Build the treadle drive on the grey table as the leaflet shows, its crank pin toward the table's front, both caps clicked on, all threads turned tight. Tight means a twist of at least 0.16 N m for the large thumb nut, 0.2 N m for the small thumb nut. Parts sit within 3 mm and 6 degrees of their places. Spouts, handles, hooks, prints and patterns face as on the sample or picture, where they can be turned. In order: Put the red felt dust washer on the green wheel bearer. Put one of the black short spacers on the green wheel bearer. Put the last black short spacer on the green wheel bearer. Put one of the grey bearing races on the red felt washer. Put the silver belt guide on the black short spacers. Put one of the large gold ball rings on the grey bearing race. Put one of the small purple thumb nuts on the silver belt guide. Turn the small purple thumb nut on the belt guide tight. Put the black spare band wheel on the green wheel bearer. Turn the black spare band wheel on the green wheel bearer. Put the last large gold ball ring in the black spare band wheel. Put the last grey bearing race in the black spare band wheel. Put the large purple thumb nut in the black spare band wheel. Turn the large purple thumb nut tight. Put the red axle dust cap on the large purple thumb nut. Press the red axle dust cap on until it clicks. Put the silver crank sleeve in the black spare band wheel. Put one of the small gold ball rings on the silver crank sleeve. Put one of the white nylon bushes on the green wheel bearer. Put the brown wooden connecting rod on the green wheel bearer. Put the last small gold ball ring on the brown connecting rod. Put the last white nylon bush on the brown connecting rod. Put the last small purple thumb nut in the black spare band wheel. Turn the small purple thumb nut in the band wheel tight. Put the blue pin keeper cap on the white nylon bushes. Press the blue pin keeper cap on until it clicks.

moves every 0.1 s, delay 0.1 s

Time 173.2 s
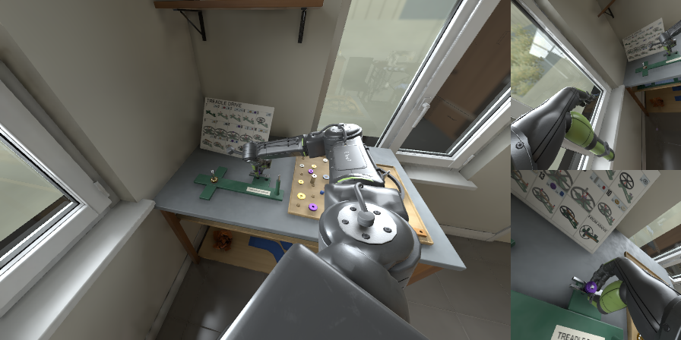C542 R502639399501600500538500592013t515534623i523567625m506557624r490543556l478542551e558563348 L420528210490596525535527410096t515512623i521394624m504394625r487393622l472396602e401545138 E452542

R496497500500514501500
R496497500501516501500
R495497499501516500500
R495497499500510500500
R496497500
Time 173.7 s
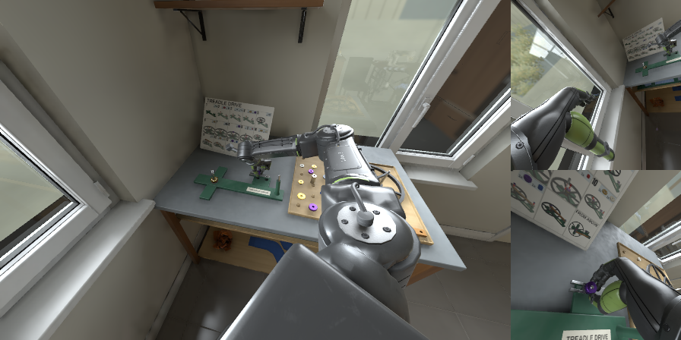C542 R502639399501600500560499580011t512536623i523566625m507557624r490543556l478542551e552565349 L420528210490596525535527410096t515512623i521394624m504394625r487393622l472396602e401545138 E452542

Rt512530485i498481493
hold
hold
hold
hold
Rt512530485i497479492m499495497
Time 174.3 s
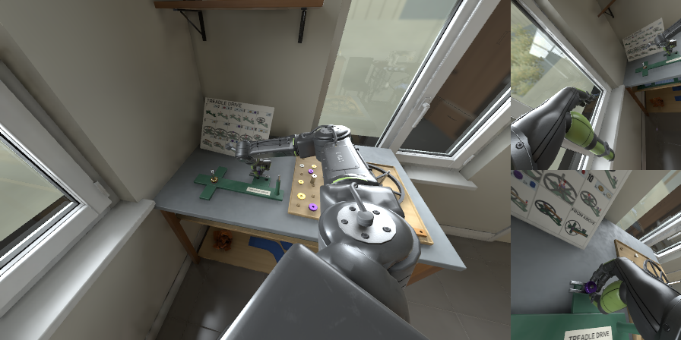C542 R502639399501600500561499579009t512536622i524567625m506553622r490543556l478542551e552565349 L420528210490596525535527410096t515512623i521394624m504394625r487393622l472396602e401545138 E452542

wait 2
R497498501t507516494i498489497m500498499
R498498500t500499500i500499500m501500500
R499499500500500500500t500498500i500502500m501503501
R500500499500497500500t500496500i500504500m501504500
R499500499500483500500t501492500i500507500m500512501r500499502l500499501e511493498
R500500500499467499500t502490501i500507500m500515502r500497503l501497503
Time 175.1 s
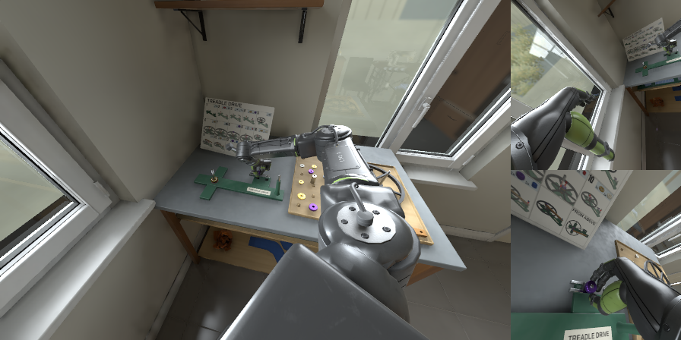C542 R502639399501600500553499585017t512532623i524572625m506556622r490543556l478542551e555564349 L420528210490596525535527410096t515512623i521394624m504394625r487393622l472396602e401545138 E452542

R500499500499456499500t502493501i500503500m500517503r500498506l500499504
R501501499499452500500i500497500m501513503r500499504l500499503
R502501499499454500500t501499501i500493500m500503502r500500503l501500506
R502500499499460500500m500498501r500501504
R501499499500476500500m500495500
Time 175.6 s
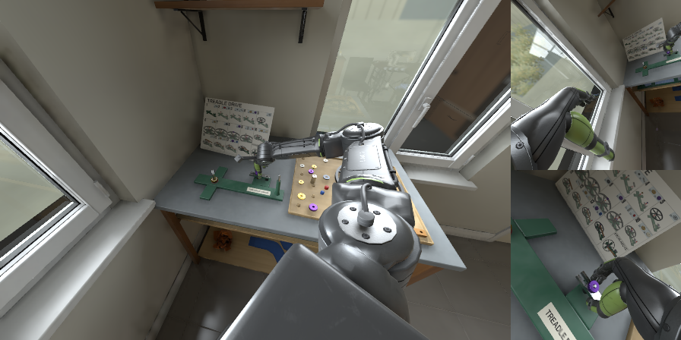C542 R502639399501600500474500596033t514524624i524572626m506573626r490541562l479539558e571560343 L420528210490596525535527410096t515512623i521394624m504394625r487393622l472396602e401546138 E452542

Rr500500502
R500500498500498500500i499496499r500500502
Ri499495499r500499501
Rr500499501
R500500498i500494499
R498499500499500500500r500500501
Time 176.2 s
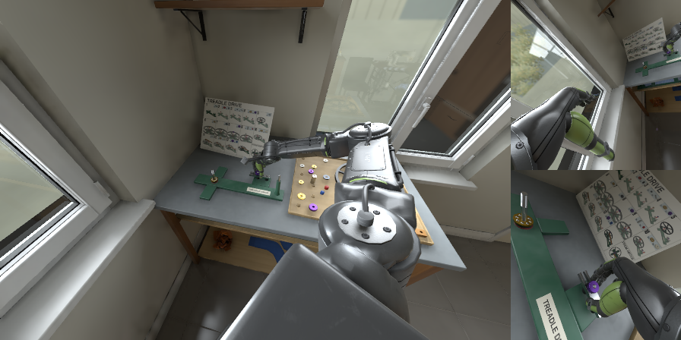C542 R502639399501600501466499594032t514524624i523572626m506570626r490540565l479540559e572560342 L420528210490596525535527410096t515512623i521394624m504394625r487393622l472396602e401546138 E452542

R496498501i500493499
R496498500499500501500
Ri500498500
R501500499
Ri500501500
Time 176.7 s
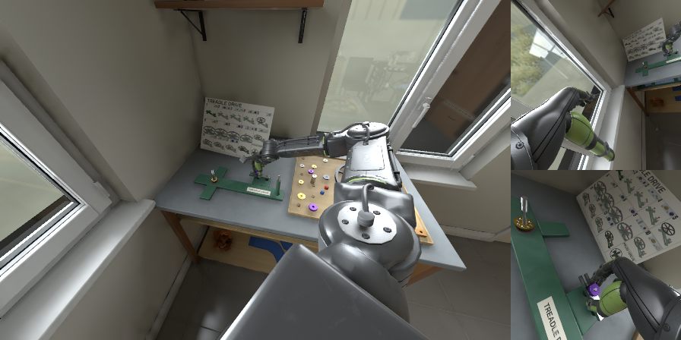C542 R500638400500600500466500594029t514524624i524566625m506569626r490540566l479540559e571560342 L420528210490596525535527410096t515512623i521394624m504394625r487393622l472396602e401546138 E452542

Ri500501500
Ri500501500
R501500500i500501500
R501501500i500501500
Ri500501500
Ri500502500
hold
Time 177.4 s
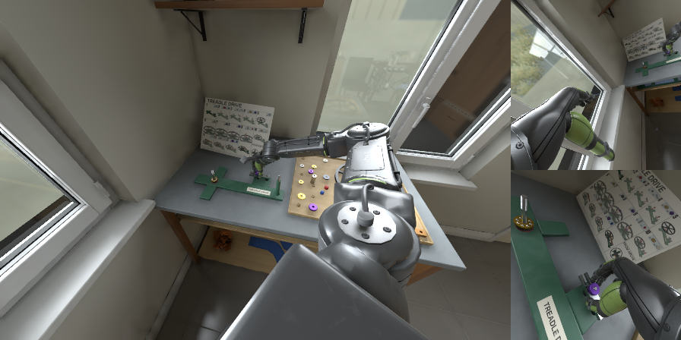C542 R501639400500600500466500594030t514524624i524568625m506569626r490540566l479540559e571560342 L420528210490596525535527410096t515512623i521394624m504394625r487393622l472396602e401546138 E452542

hold
Rt501506500i500497501m500494500
hold
Ri500496501m500494500
Rt500505500i500500499m500500499
Rt500500499i500497500m500497499
Rt501513496i499491498m499491497r500500498l500500499
Rt503525490i498484496m499484494r500500497l500500497
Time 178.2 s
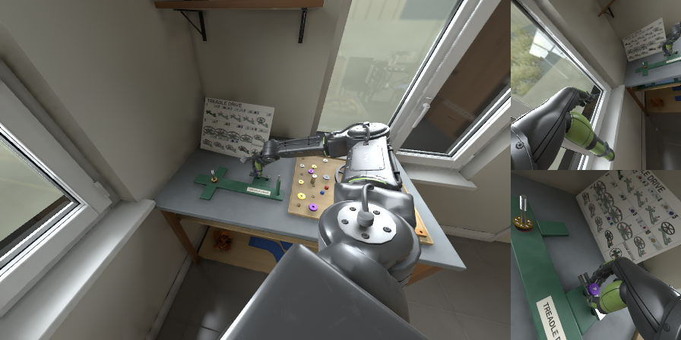C542 R501639400500600500467500594022t515530624i524567626m506567626r490540566l479540559e571560342 L420528210490596525535527410096t515512623i521394624m504394625r487393622l472396602e401546138 E452542

Rt504534485i497480493m499480491
Rr500500497
Rt504533485r500500497l501500498
Rm499481491l501501498
Rt503533485r500500497l500501498
Rr500500497l500500498
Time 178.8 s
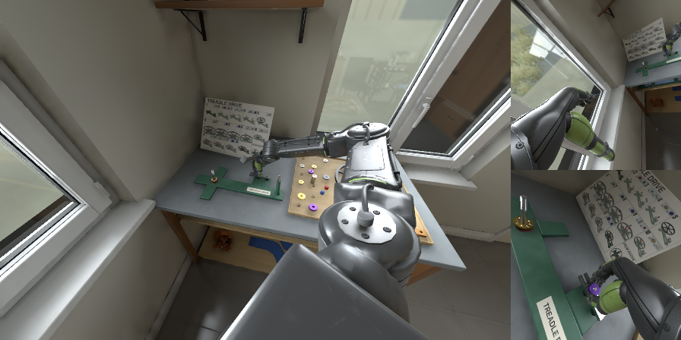C542 R501639400500600500466500594017t516533624i524564625m505565626r490540561l479540555e571560342 L420528210490596525535527410096t515512623i521394624m504394625r487393622l472396602e401546138 E452542

hold
Rt502532485r500501497l500500498
hold
hold
R501500499500512499500i497482493r499501499l500501499
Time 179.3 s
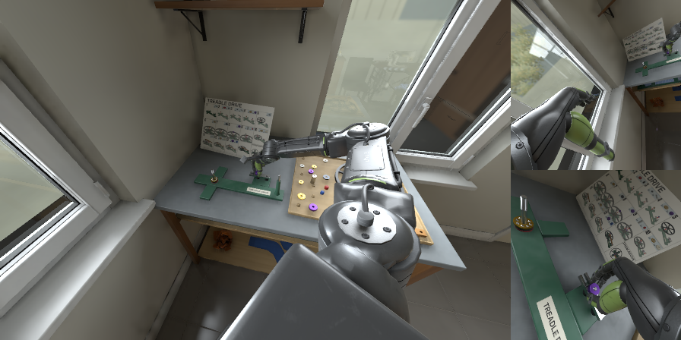C542 R501639400500600500467500594016t516533624i524564625m504564626r491541557l479540552e571560342 L420528210490596525535527410096t515512623i521394624m504394625r487393622l472396602e401546138 E452542

R501500499500523499500
R501500500500517500500
R502500500500507500500m501481491r500502499l500501499
hold
hold
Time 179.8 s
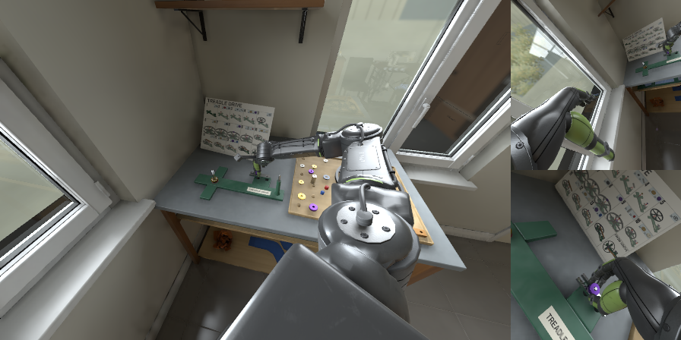C542 R501639400500600500488500599016t513533623i526563625m506565626r490543556l478542551e568561344 L420528210490596525535527410096t515512623i521394624m504394625r487393622l472396602e401546138 E452542

hold
hold
Rt506532485i495482493
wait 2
R502500499499513500500
R502500499499523500500e485501507
R502500499500517499500t508532485
hold
